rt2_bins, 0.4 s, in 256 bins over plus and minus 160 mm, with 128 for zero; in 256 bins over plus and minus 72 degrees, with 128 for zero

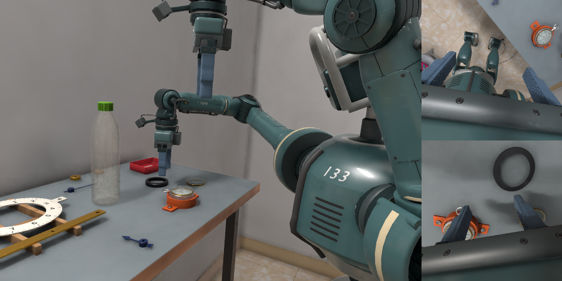R 433 -362 70, 0 -1 -100, -13 -99 1, 69. L 350 -44 317, 0 0 -100, 0 -100 0, 110. Base. Camera 391 535 330, -10 -98 -18, -99 9 6

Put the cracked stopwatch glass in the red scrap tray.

0 95 189 129 128 128 109 94 128 128 128 128 128 128 0 128 128 128
